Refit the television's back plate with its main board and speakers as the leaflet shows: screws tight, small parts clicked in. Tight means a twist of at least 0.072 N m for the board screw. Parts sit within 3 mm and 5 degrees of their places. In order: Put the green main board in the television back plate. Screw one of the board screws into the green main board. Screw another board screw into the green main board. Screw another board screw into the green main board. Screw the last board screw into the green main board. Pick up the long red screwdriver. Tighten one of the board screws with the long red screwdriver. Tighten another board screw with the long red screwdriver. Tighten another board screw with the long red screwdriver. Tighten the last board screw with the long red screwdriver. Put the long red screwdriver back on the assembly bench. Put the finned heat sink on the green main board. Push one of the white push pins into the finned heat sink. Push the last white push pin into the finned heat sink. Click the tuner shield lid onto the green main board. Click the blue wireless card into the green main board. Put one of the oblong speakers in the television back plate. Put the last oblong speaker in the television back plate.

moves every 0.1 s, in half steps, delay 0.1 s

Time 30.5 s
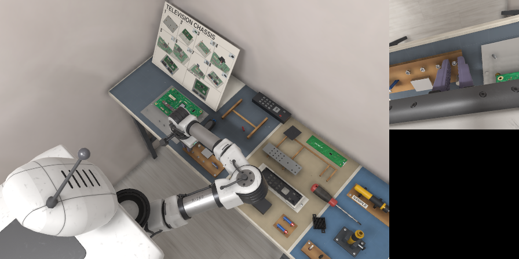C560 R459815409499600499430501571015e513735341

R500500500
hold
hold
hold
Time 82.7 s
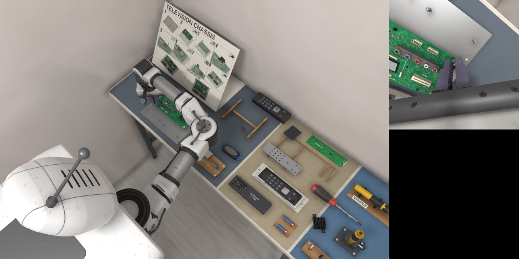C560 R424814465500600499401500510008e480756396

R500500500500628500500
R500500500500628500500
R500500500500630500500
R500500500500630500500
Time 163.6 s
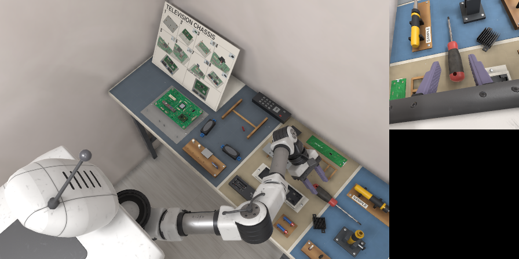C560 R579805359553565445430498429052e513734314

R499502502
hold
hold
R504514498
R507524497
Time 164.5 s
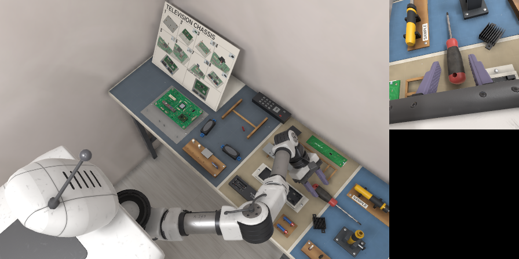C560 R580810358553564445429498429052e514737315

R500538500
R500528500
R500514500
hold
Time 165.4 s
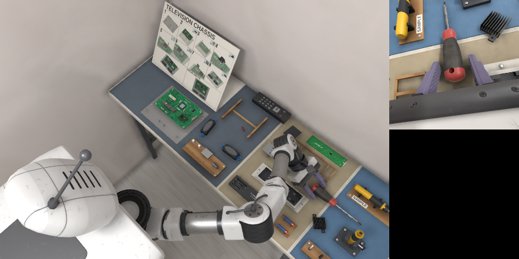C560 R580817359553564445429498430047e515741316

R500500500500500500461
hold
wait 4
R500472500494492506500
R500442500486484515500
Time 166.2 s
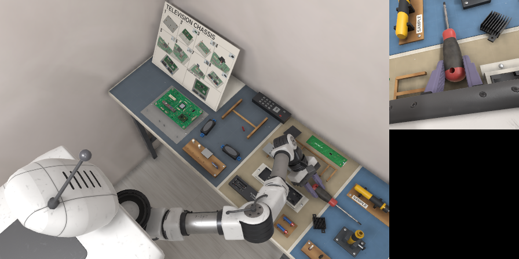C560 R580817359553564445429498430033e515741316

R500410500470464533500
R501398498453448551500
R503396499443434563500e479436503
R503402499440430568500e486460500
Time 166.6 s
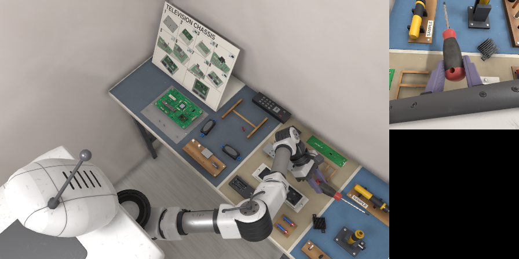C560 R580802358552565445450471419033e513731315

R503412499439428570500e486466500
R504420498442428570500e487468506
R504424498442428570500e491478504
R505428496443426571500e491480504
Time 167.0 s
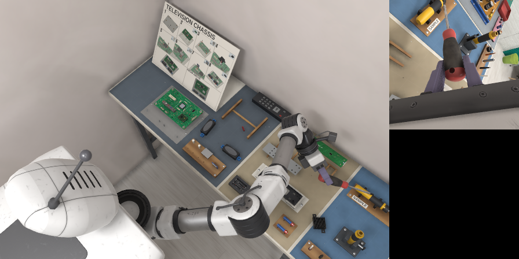C560 R581784358548567443514430430033e509723316

R508428495445426572500
R509430494446426570500
R514438490451432566500
R519452486456436562500
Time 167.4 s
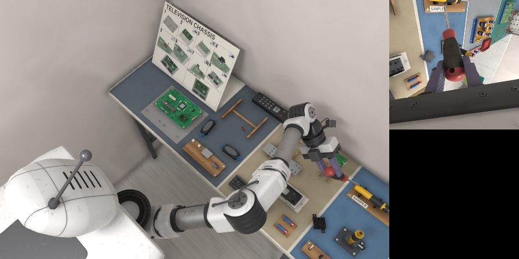C560 R582769357544568441573435479033e507718318

R523476482461442558500
R525502480464444553500
R523530482467450548500
R520548484470454543500
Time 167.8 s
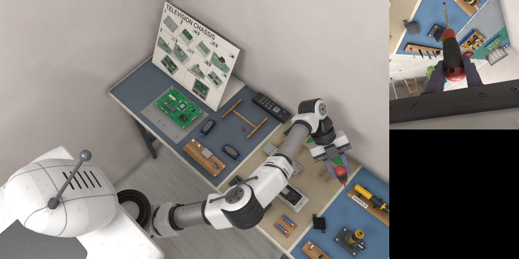C560 R586764354540569440592471528033e506716319

R511556490479466534500
R505550496486476522500
R500532500492488512500
hold
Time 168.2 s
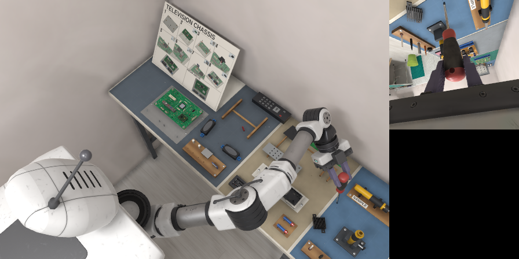C560 R589774352538569439585499553033e509720319

hold
hold
R499512502502500501504
R498524503507500504500
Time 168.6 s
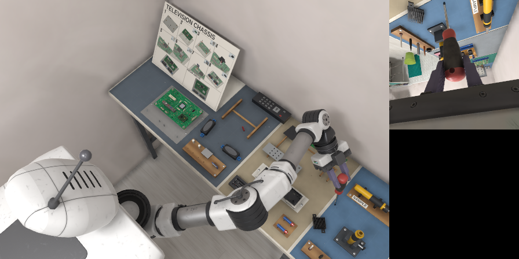C560 R589775352538569439584502554033e509721320

R494524506515500510500
R492518509524500515500
R495518508532500520500
R497518508534502524500
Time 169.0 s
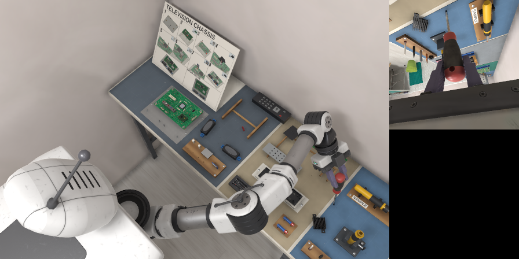C560 R587777353535576445584501555033e509722318

R499516502536502525500
R499516502536500525500
R501514498534500524500
R502514501530500519500
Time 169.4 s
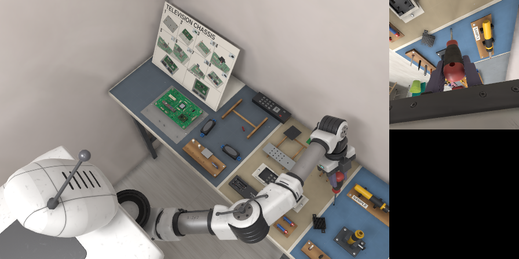C560 R587778355520592467584502555032e510725312

R502514501519500512500
hold
hold
hold
hold
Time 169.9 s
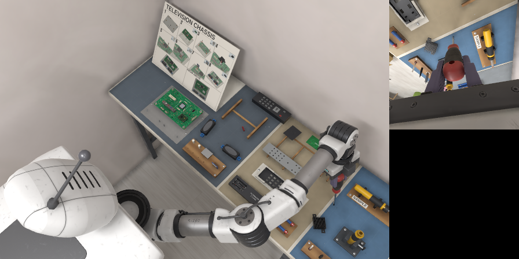C560 R587779355513596476584502554032e511727310

R497492501502498501490
R487470506503494502500
R464448520502488504500
R439440532500480504500
R417448545498474506500
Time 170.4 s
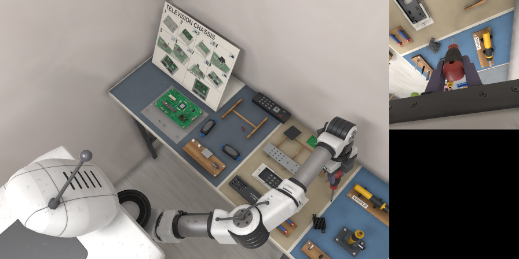C560 R582772357513597478581502559031e509725309

R405458549499470509500
R398466552498466511500e487482483
R397472553498462511500e497498486
R396480555500460512500e499502490
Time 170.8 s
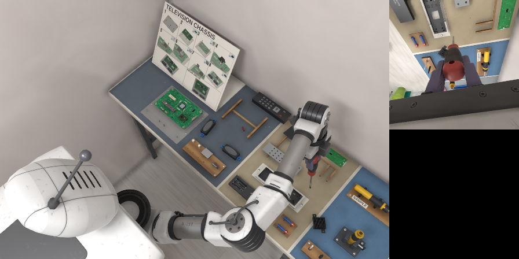C560 R563764367513597480565507575031e506718306

R395484554500458512500
R394486556500454512500
R392488557500450512500
R392492557501446513500
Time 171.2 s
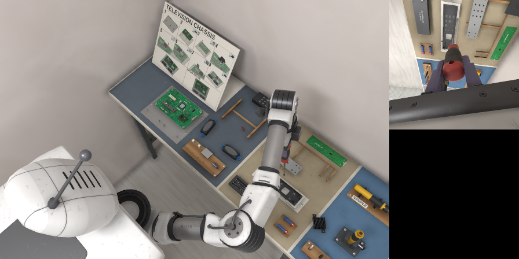C560 R543761378511598484540511591031e505717304

R392494557501442513500
R394496556501440513500
R392498557501440513500
R392500557502440511500
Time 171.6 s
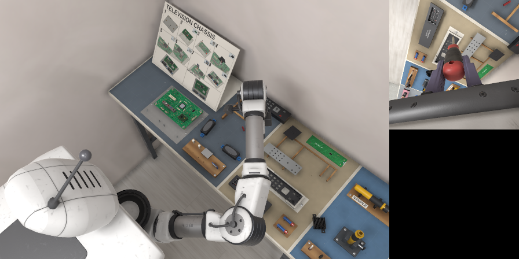C560 R521759389509599489500511599031e506717307

R392500557504440509500
R394500556504440509500
R394500556503442507500e506506554
R394502556503444507500e502502560
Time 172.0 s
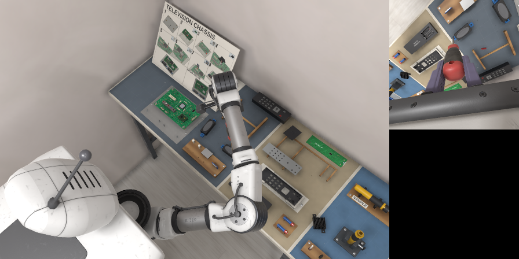C560 R500759400506600494459508591031e508720316

R394502556504446505500
R394502556504450505500
R394504556504454505500
R395508554504458505500
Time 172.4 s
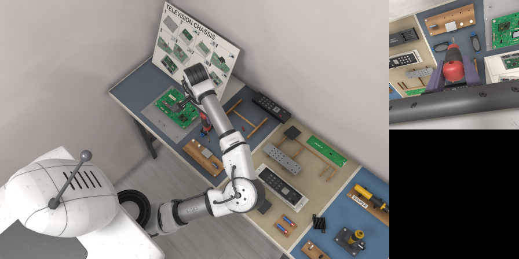C560 R479760411504600498429505570031e508720329

R395510554503460502500
R396514555503462502500
R397516553503464502500
R408520548503470502500
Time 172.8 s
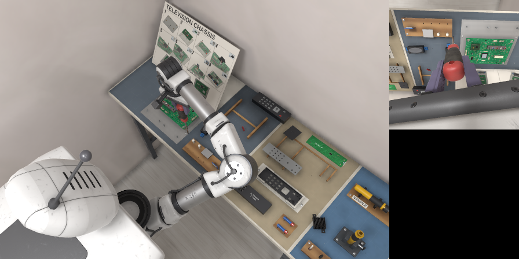C560 R458762422503600501412502548031e505721346

R422524541503476502500e474502567
R447528528502484501500
R469528516502490501500
R487518506
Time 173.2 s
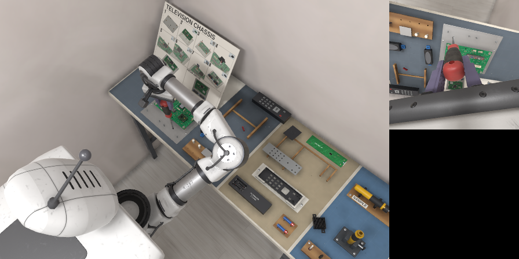C560 R444767430502600502406501534031e501722360

R496506502
R500500500
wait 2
R517500506
R533500511
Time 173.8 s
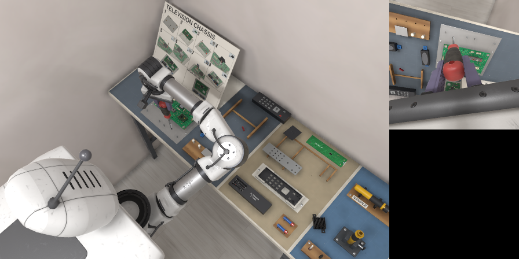C560 R443769430501600503406500533031e501723361

R546502517
R548504518
R542510515
R530514512503500499500
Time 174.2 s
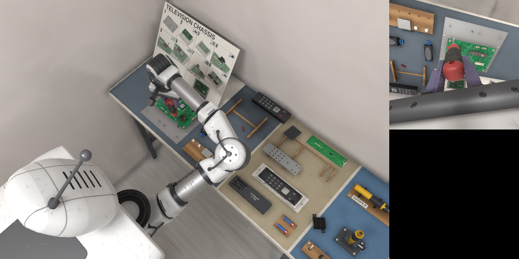C560 R450769433501600503406500533031e502725360

R515520507
R505522503500506500500
R503516499500544500500
R502506497500586500500e494486498
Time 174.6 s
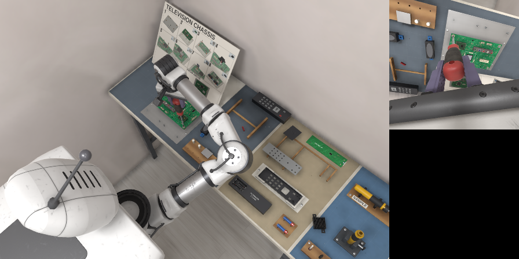C560 R455773435501600504406500534031e504727359

R504506498500612500500e496492500
R504504498499618502500
R504504498499620502500e497496505
R502504497500620500500
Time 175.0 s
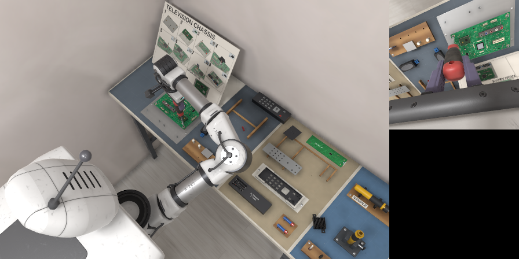C560 R456773434503600502448500585031e503725358

R500504496500618500500e498504506
R500504496500618500500e500504504
R500504496499618502500e499502502
R499504497499618502500e501502503
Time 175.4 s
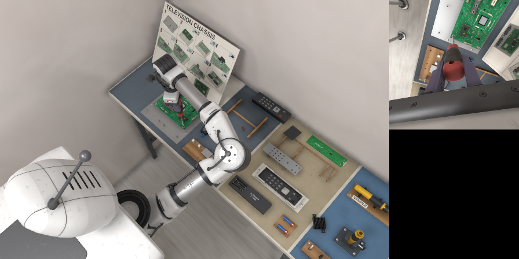C560 R456773434504600499526500597031e502724359

R498504496500618500500
R497504498500618500500e500498500
R497504498500620500500e501502498
R497504498500620500500e503512502
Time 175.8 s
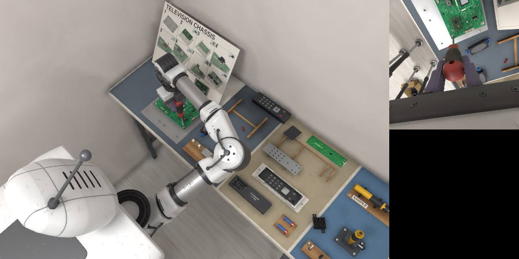C560 R456773433502600496588500548031e502723359

R496504500500620500500e504506498
R496504500500612500500
R497504501500574500500
R500504500500534500500
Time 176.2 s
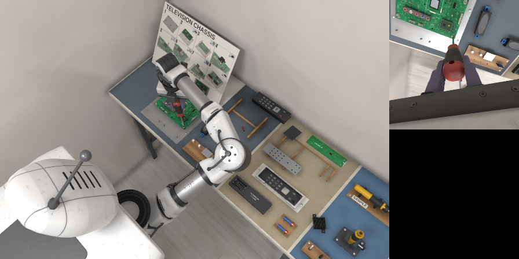C560 R455773433499600496596500471031e502724359

hold
hold
R500504500500494500500
R502500501500488500500
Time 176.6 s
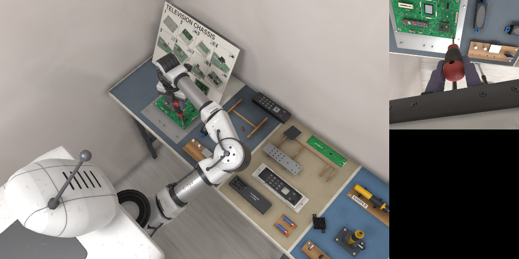C560 R455773433498600496591500459031e502723358

R502486501500482500500
R505468503500478500500
R510460511503460499500
R517466518502436501500
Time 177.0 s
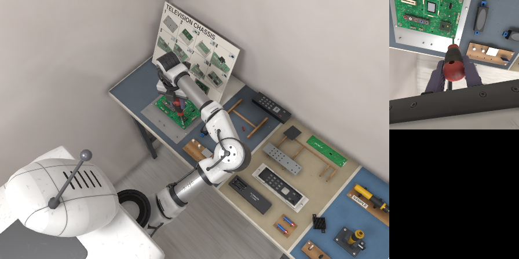C560 R455771433498600496595500469031e502723358

R523478524502410501500
R523484527503392499500
R523490527504384500500
R523494524504384500500
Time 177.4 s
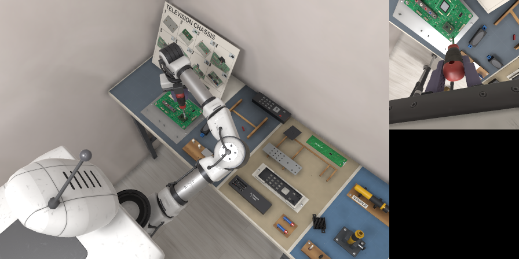C560 R458766437499600497599502514031e502726362

R522498521503384499500e500514512
R518498521504382498500e497504508
R518498521504382498500e497502508
R518500521502384497500e495494504
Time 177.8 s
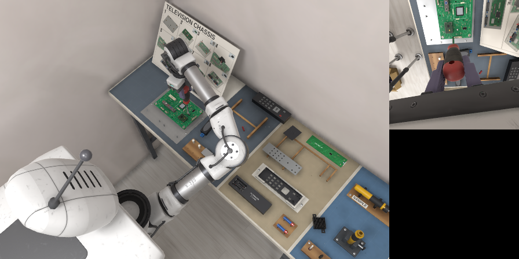C560 R463765442500600500550500587031e502730365

R522500521502384497500e496500507
R521500523502384497500e498512511
R523504524502384497500e497504508
R523506527502386494500e495498508
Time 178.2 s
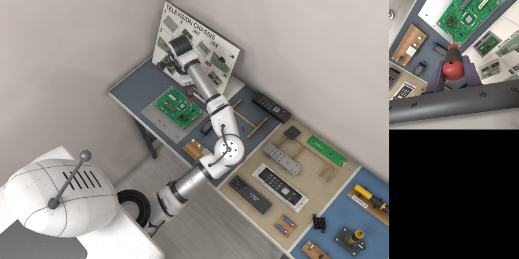C560 R467765446500600502473498596031e501731366

R523508527502396494500e496506510
R522514526500412496500
R515522517499440497500
R511524509501464498500
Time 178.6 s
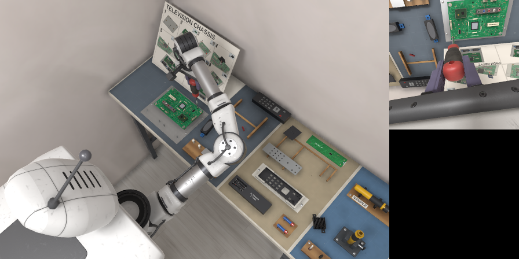C560 R472767451501600503416499555031e500733368

R503516502501484498500
hold
hold
hold
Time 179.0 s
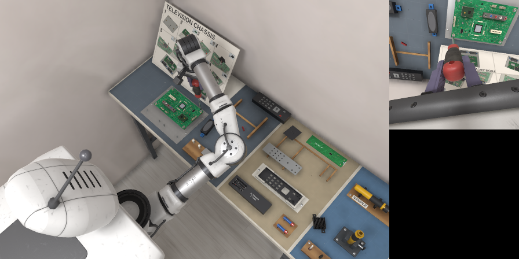C560 R473770453502600504408500540031e501735369

R500508500
R499516502
R500520500
R500516500500508500500
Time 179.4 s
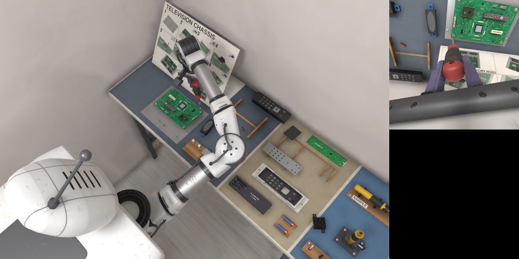C560 R473772453502600504409500541031e501736369

R501508498500546500500
R501504498499592502500
R502502497499618502500
R502502497499624502500
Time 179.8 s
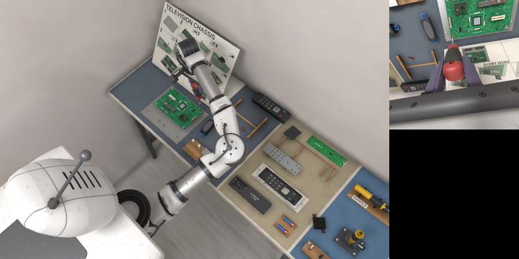C560 R473773452503600503432500574031e501735368

R502502497499626502500
R502502497499626502500
R500502496499626502500
R499502494501626503500
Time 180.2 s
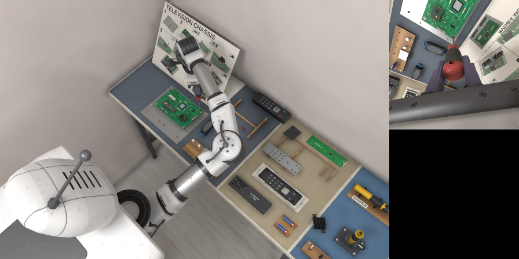C560 R474774452504600499511500599031e500731368

R498502496500624500500
R498502496499624502500
R497502498499626502500
R497502498501626503500
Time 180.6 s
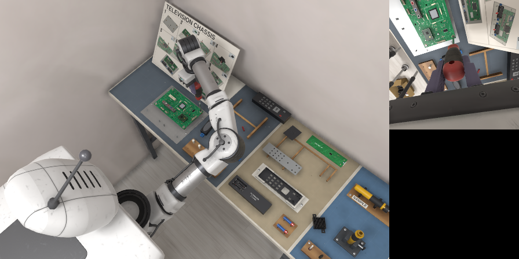C560 R473774451502600497583500556031e498727368

R496502500500626500500e495488497
R496502500499624502500e501500498
R496502500499624502500
R496502500501618503500e507508497
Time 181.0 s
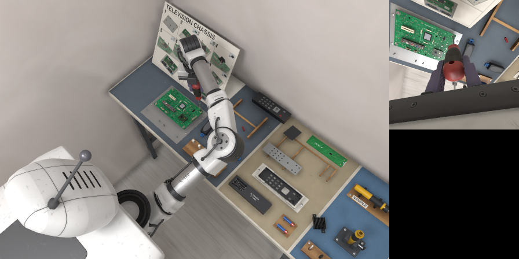C560 R473774451500600496599500484031e497724367

R497502501500580500500
R500502500499536502500e505516503
hold
hold
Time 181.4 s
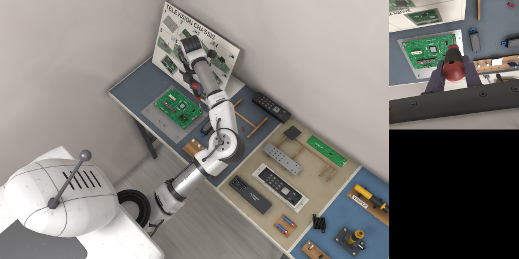C560 R472774451497600497575500434031e498725367

hold
R500502500500492500500
R500500500500486500500
R498482503500482500500
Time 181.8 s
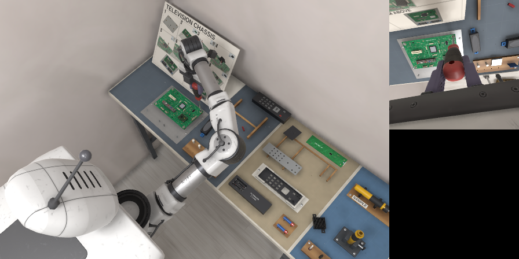C560 R472774451497600497577500436031e499726367

R493464507500478500500
R482454517500458500500
R472458529503434499500
R464468541503408499500
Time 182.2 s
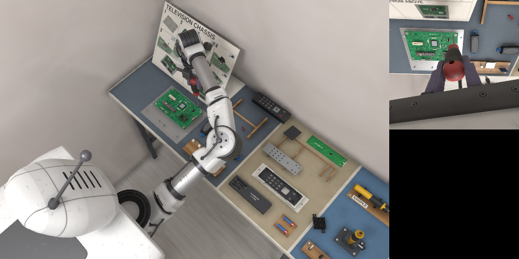C560 R470767453497600497589501455031e497725369

R459478545504392500500
R460486544504382500500
R463492540506378499500
R466496538504378498500
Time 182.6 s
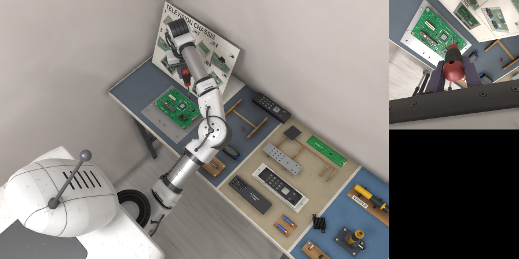C560 R463763462499600498596502527031e490726379

R469498535504378498500
R469500535502378497500
R469500535502378497500
R466500535502378497500
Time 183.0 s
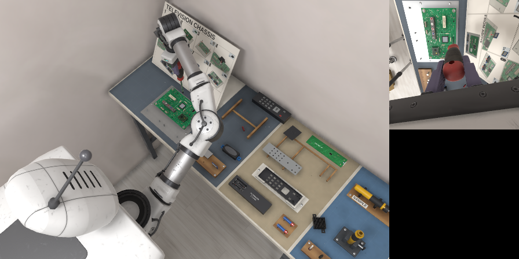C560 R456763469501600500544500590031e484729386

R465502537502378497500
R463506540500378496500
R460510544502382494500
R460516544502394494500
